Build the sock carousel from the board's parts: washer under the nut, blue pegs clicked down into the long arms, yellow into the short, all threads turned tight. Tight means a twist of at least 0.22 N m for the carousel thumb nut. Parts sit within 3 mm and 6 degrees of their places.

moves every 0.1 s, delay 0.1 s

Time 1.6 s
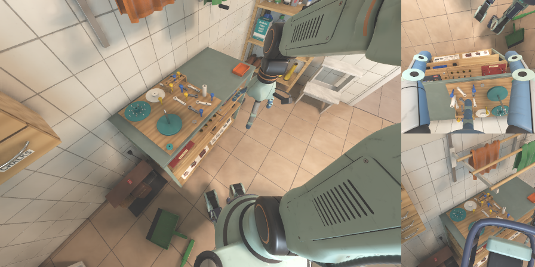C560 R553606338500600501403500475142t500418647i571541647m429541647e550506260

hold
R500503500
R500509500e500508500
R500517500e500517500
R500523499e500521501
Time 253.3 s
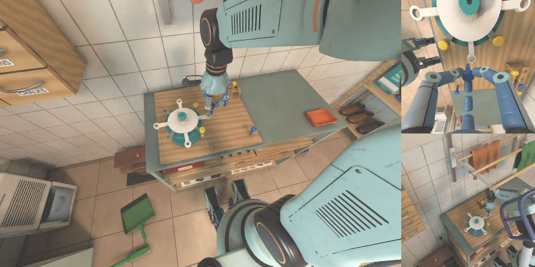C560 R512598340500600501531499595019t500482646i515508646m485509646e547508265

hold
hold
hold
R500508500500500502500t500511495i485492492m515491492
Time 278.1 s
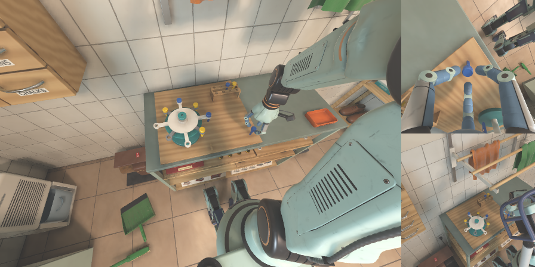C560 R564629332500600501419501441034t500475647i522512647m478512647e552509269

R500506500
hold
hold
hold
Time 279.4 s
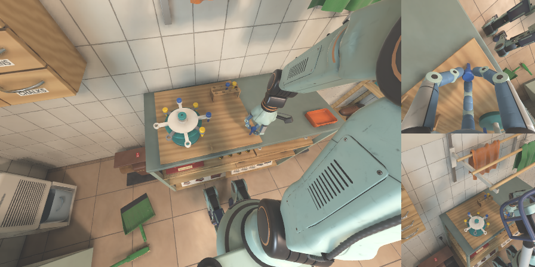C560 R564631332500600501419501442020t500482646i515508647m484509647e552509270

Ri489494494
Rm511494495
hold
R499496499
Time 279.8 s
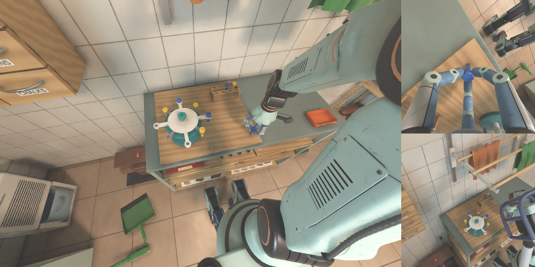C560 R564631332500600501419501442019t500482646i515508646m484509647e552509270

R496488499
R486479496
R470472490500498500500
R458469485500497500500
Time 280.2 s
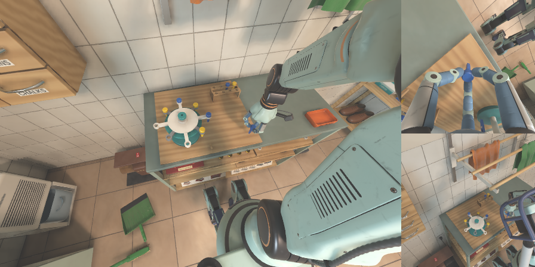C560 R558623330500600502420501441019t500482646i515508646m484509647e550507261

R452468483500497500500
R449468483
R448470483499497501500
R446473482499497501500
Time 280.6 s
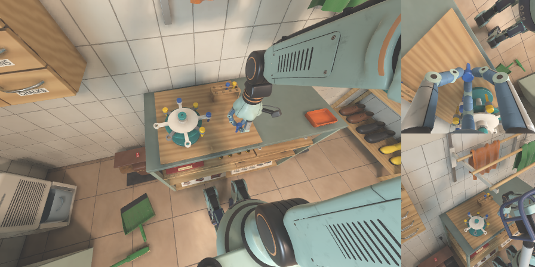C560 R536609322501600502422502437019t500482646i515508646m484509647e553504248

R444477482499497501500
R442480481499497502500
R442484481499497502500
R442487480499497501500
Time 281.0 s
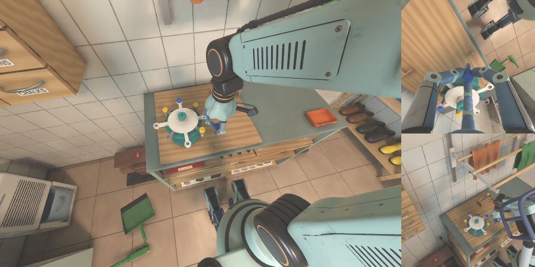C560 R511600314500600502425501434019t500482646i514508646m484509647e558504248

R444489481499497501500
R453493484499497502500
R468498489
R483500495499499501500
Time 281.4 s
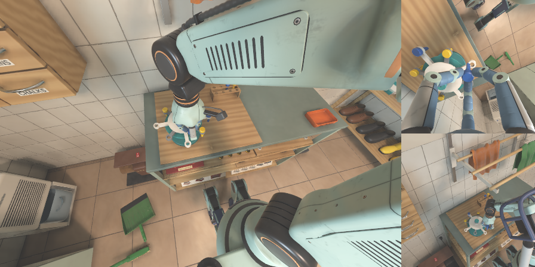C560 R492597307500600501427501431019t500482646i514508646m484509647e555505255

R493501498
hold
R500500500
hold
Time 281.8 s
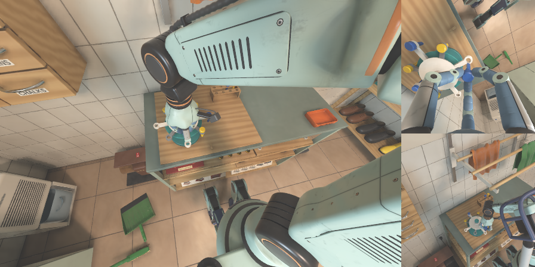C560 R490597306499600501428500431019t500482646i514508646m484509647e554505256

R499504500501500500500t500512494i485491491m516491491
R499512498502500500500t500517491i479488487m522488486
R499516498502500499500
R499515499
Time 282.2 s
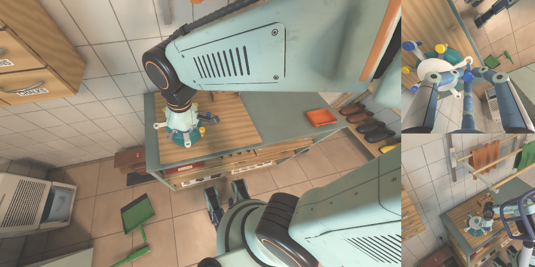C560 R490601306500600503428502431018t500483646i514508646m485509646e554505256

R500514500i479488487
R501514500
R500515500
R500516500
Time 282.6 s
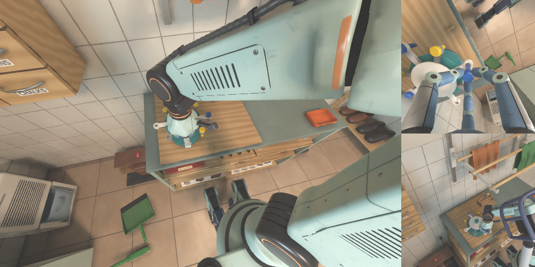C560 R490608306500600503428502431018t500483646i514508646m485509646e551506258

R500516500
R500514500
R500511500
R500510499
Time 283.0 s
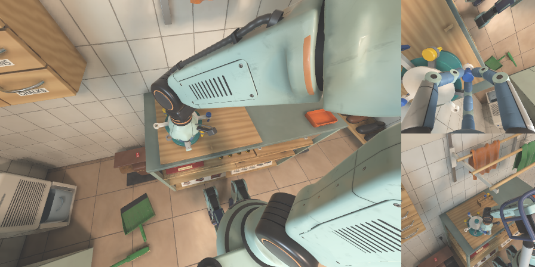C560 R490614306500600503428502431018t500483646i514508646m485509646e549506260

R500509499
R500509500
R500508500
R500509500
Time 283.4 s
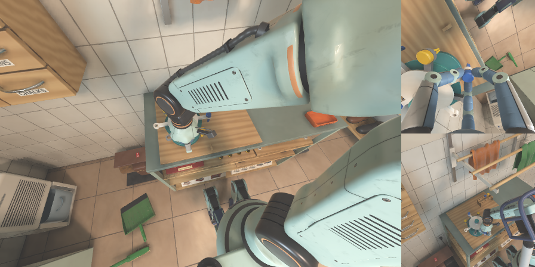C560 R490617306500600503428502431017t500483646i514508646m485508646e547507261

R500511500
R500511500
R500508500
R500503500
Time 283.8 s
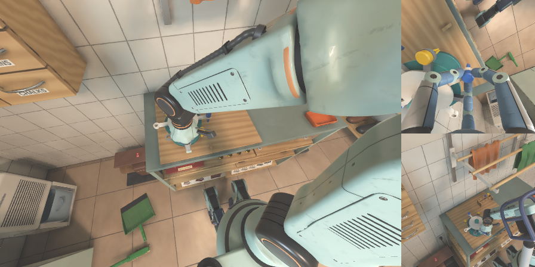C560 R489617306500600503428502431016t500483645i513507645m485508645e547507262

R500500500
R500499499
R500498499
hold
hold
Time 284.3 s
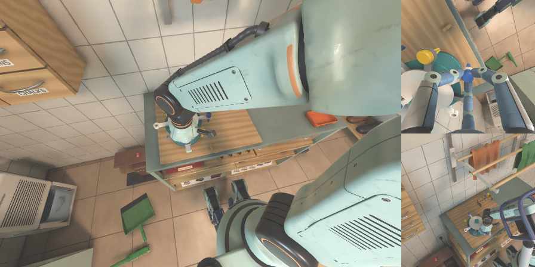C560 R490616306500600503428502431017t500483646i513507646m485509646e548507261

Rt500513494i485492490m516490491
R500498500t500504498i495497497m506497497
R500497500t500499500i501501500m499501500
R500496500t500497500i503502500m498502500
R500490500t500496500i504502500m496502500
R501485500t500494500i507504500m495503500
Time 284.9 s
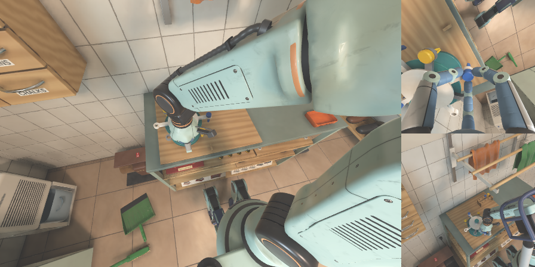C560 R490614306500600503427502431024t500479646i516509646m482510646e549506260

R503484504500499500500t500496500i506504500
R506486512500498500500
R514491528499495500500
R522495543499493500500
